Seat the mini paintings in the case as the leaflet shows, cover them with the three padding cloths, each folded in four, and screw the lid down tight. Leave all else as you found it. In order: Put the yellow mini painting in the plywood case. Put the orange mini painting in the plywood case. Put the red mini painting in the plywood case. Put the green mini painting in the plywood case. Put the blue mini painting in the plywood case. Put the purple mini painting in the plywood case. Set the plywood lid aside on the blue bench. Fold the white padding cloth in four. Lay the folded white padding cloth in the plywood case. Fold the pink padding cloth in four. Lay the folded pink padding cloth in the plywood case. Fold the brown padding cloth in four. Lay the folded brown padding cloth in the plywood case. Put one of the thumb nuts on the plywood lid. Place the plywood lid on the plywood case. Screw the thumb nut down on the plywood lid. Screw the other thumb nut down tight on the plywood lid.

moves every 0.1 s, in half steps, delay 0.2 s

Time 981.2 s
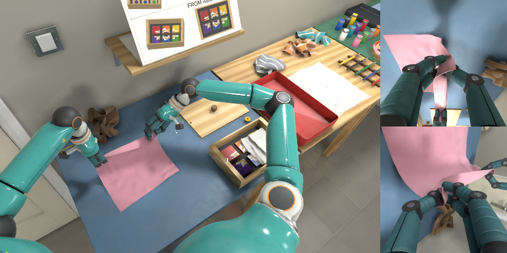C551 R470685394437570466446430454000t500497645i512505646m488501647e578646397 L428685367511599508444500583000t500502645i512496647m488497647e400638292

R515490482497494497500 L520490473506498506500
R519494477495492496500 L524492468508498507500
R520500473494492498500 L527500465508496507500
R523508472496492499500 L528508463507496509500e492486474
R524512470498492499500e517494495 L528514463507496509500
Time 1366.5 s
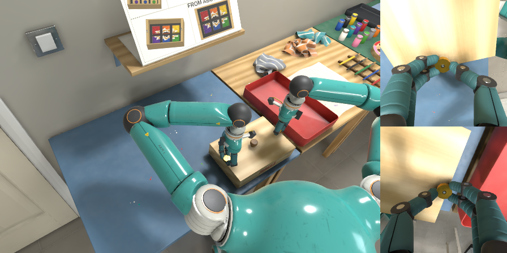C551 R596691408501600503560497580016t500483645i512517646m488514646e667642394 L539691374500600500526500403015t500517645i512484646m488487646e466645376

hold
L501500503500508500500
L501500503500514500500
L503500503500516500500
L503500503501518498500
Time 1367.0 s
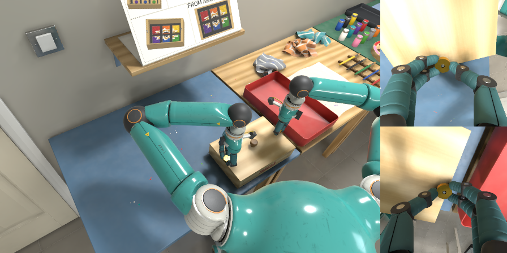C551 R596691408501600503560497580016t500483645i512517646m488514646e667642394 L539691374499600500522500403015t500517645i512484646m488487646e466645376

L502498501499518497500
L502498501498516499500
L503500503500512500500
hold
hold
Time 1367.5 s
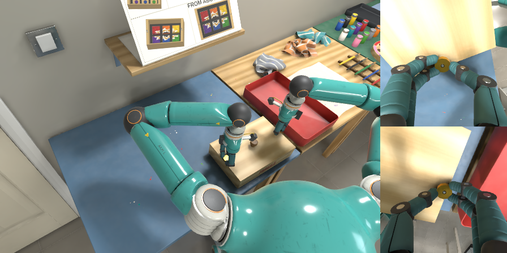C551 R596691408501600503560497580016t500483645i512517646m488514646e667642394 L539691374499600500509500400015t500517645i512483646m488487646e466646376

hold
hold
L502500501500500500500
hold
hold
L501500503
L500500500500500500500
Li500520492m500514494
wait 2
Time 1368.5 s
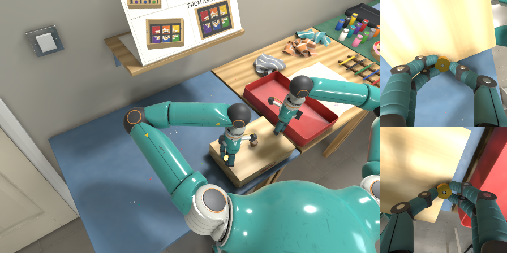C551 R596691408501600503560497580016t500483645i512517646m488514646e667642394 L539691374499600500509500400015t500517645i512483646m488488646e466646376

R500506500t500515494i500486495m500488495 Lt500484493i500515495m500510496
R500504500t500505499i500496499m500496499 L502500501t500495498i500504499m500503499
Rt500499500i500501500m500501500 L504498501t500501500i500499500m500499500
R500502500t500498500i500502500m500502500 L506498502500502500500t500502500i500498500m500498500
R500500500t500496500i500503500m500503500 L506496502t500503500i500497500m500497500
R500498500t500495500i500504500m500505500 L504494501t500504500i500496500m500495500
R500494500t500485500i500513500m500516500 L502492501t500514500i500488500m500483500
R500490500t500479500i500520500m500522500 L500490500t500521500i500480500m500477499
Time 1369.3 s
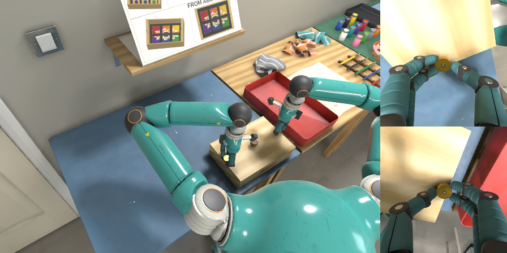C551 R596691408501600503560496580022t500480645i512520646m488517647e667641394 L539691374499600500508500400022t500521645i512480647m488483647e467646377

R500488500t500475500i500525500m500527500 L500488500t500526500i500475500m500471499
R502486501t500474500i500527500m500527500 L499486502t500526500i500472500m500472500
R502484501t500475501i500528500m500528500 L497484501t500525500i500475500m500472500
R502480501500498500500t500472499i500524500m500528499 L496482499498498499500t500526500i500472499m500473500
R504478501500496500500t500481500i500515500m500519499 L494478500500496500500t500518500m500482500
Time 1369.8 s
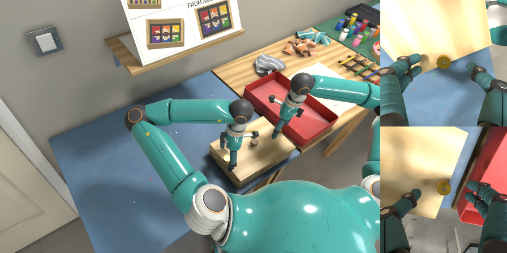C551 R596688408501600504560496580085t500448646i512551647m488550647e667640393 L539687374499600500508500400086t500553646i512450647m488449647e467645377

R506476502500496500500t500491500i500510499m500510499 L492474499500496500500t500509500i500489499m500490499
R507474505500494500500t500497500 L489474500500494500500t500504500i500497500
R509472505498490499500m500501500 L485474499500490500500t500501500m500499500
R511472506498488499500 L481472500500488500500
R512472507500486500500i500501500 L477470498500486500500
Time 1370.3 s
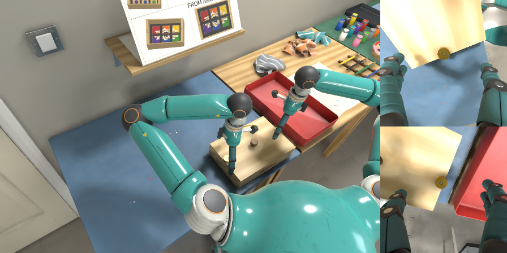C551 R597681408501600504556496583126t500425646i512573647m488574646e667638393 L537681374500600500513500401126t500575646i512426646m488427646e465641375

R516470508500484500500 L473470499500484500500
R519470511498482499500 L469470497500482500500
R521472512498478499500 L465472498500478500500e473480463
R523472513498476499500e511480487 L461472496499476502500e470480459
R525474513498474499500e512474483 L459472496499474502500
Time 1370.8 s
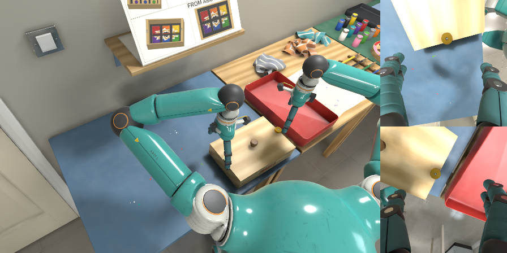C551 R602673410501600502542498591126t500424646i512574646m488574646e669635391 L530673373500600500528500404126t500575646i512426647m488426647e460637368

R525474513500474500500e512480485 L456472497500474500500
R527474514500472500500e514484486 L454474498500472500500
R529476515498472499500e512482485 L452476497500472500500
R529480515498472499500e511486487 L455480496500472500500
R529482515498472499500e510494491 L455480496499472502500
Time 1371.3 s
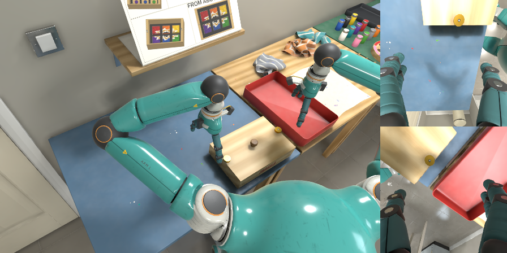C551 R609665414500600501517499598126t500424646i512574646m488574646e673630387 L518665372500600500552500414126t500575646i512426647m488426647e451633356

R527482514498472499500e508490490 L456482499499472502500
R525484513500476500500e509486488 L460484498500474500500
R519486511500478500500e508490490 L465486498500478500500
R516490510500482500500 L471490498500484500500
R511496506500490500500 L484496498500490500500
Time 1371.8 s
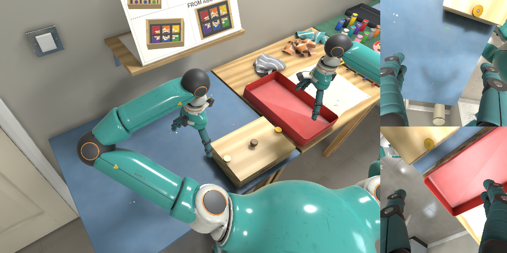C551 R616660418500600500492500600126t500424646i512574646m488574646e676627384 L506660372500600500572500430126t500575646i512426647m488426647e445632343

L494498500
hold
hold
hold
hold
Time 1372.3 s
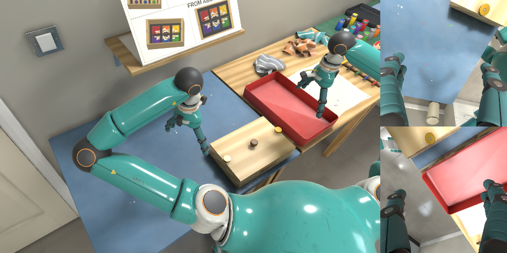C551 R618660419500600500485500599126t500424646i512574646m488574646e677627383 L502659371501600500576500435126t500575646i512426647m488426647e443632338

hold
hold
hold
hold
hold
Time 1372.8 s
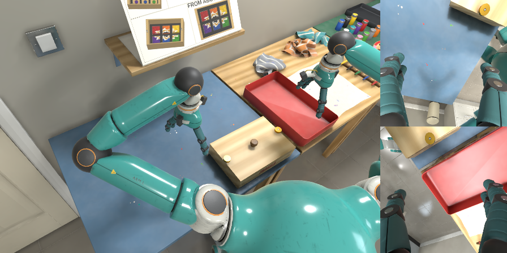C551 R618660419500600500485500599126t500424646i512574646m488574646e677627383 L502659371500600500576500435126t500575646i512426647m488426647e443632338

done
